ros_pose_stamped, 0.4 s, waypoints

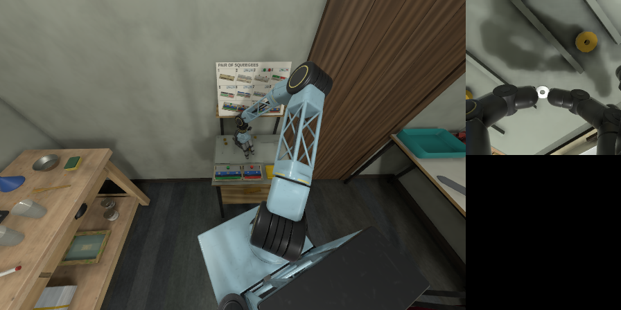R 696 -224 46, 3 1 -100, -95 -31 -3, 10, tips 0 -18 158, 30 98 175, 0 15 160, -30 98 175. Camera 9 170 936, 57 -27 -78, -43 -90 0
pose: {position: {x: 0.6960, y: -0.2241, z: 0.0460}, orientation: {x: -0.809, y: 0.588, z: -0.009, w: 0.014}}
gripper: {position: 0.0101}
thumb: {thumb_x: 0.0000, thumb_y: -0.0185, thumb_z: 0.1582}
index: {index_x: 0.0303, index_y: 0.0982, index_z: 0.1749}
middle: {middle_x: 0.0000, middle_y: 0.0149, middle_z: 0.1599}
ring: {ring_x: -0.0303, ring_y: 0.0981, ring_z: 0.1750}

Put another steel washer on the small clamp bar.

pose: {position: {x: 0.6510, y: -0.2045, z: 0.0699}, orientation: {x: -0.809, y: 0.588, z: -0.009, w: 0.014}}
gripper: {position: 0.0000}
thumb: {thumb_x: 0.0000, thumb_y: -0.0125, thumb_z: 0.1550}
index: {index_x: 0.0303, index_y: 0.0943, index_z: 0.1762}
middle: {middle_x: 0.0000, middle_y: 0.0066, middle_z: 0.1548}
ring: {ring_x: -0.0303, ring_y: 0.0942, ring_z: 0.1763}
